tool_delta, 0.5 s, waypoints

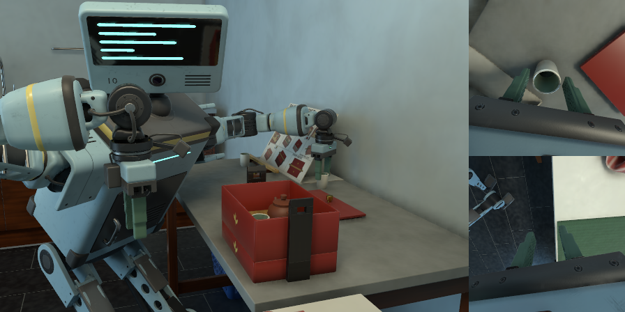R -168 288 719, 1 100 -1, 46 -1 -89, 41. L 329 428 1586, 0 100 0, -62 0 -79, 57. Base. Camera 479, 0 22 98, 100 -1 0

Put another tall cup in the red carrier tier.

L500500500500500500491 B500500500
